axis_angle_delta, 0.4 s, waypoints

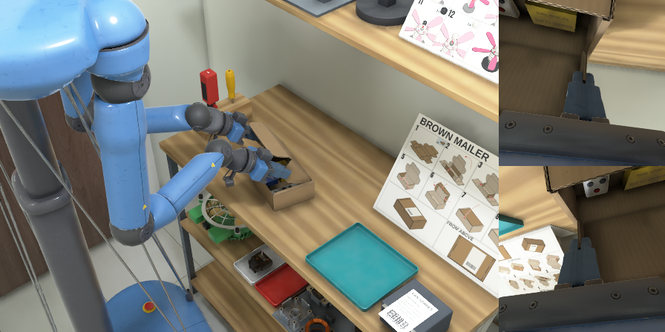R 491 -118 125, 80 -9 -59, 13 99 2, 2. L 509 63 125, 81 -6 -59, 6 100 -1, 2. Base. Camera -145 -1256 1282, 32 69 -65, 89 -46 -5

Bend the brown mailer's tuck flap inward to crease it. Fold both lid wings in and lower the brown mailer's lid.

right position: -1.5 0.0 -2.5; rotation: -0.10 -1.00 -0.01 15.9; gripper: 0.3
left position: -1.5 0.3 -2.6; rotation: -0.12 -0.99 -0.01 15.9; gripper: 0.3
base: 0.0 0.0 0.0
